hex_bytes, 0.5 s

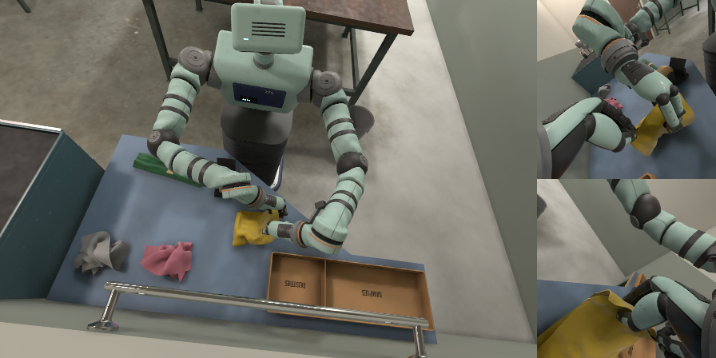R 104 729 235, 14 98 -14, 99 -14 -4, 0, tips 13 36 102, 18 47 105, 4 48 104. L 100 695 173, 2 98 17, 100 0 -8, 0, tips 14 -37 102, 17 -44 103, 3 -46 104. Base. Camera 875, 10 90 43, 99 -11 0

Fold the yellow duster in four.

8259749638078017FFFFF8008008008008008008008008007CE9A992B807800801FFF800800800800800800800800800800800800
